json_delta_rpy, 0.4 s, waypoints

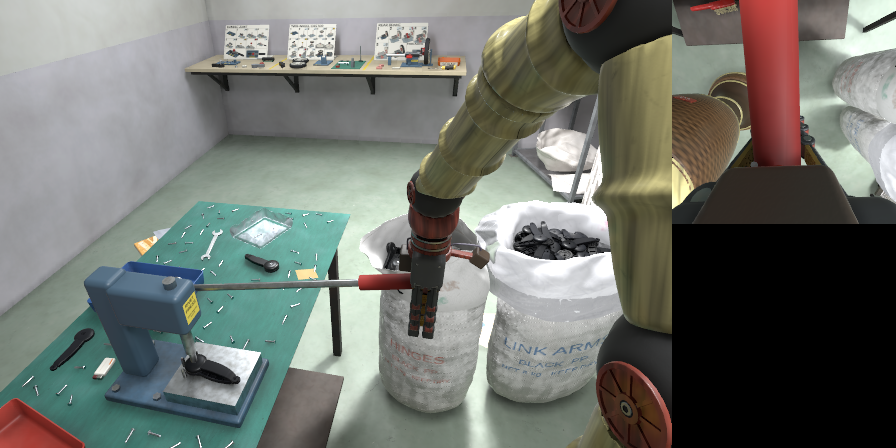R 321 -319 955, 1 -1 -100, 34 -94 1, 18. Base. Camera 124 233 1532, 48 -70 -53, -84 -55 -4

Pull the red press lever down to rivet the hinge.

{"arm": {"position": {"x": 0.1, "y": 1.6, "z": -0.8}, "rotation": {"roll": 0.7, "pitch": 0.4, "yaw": 0.0}}}
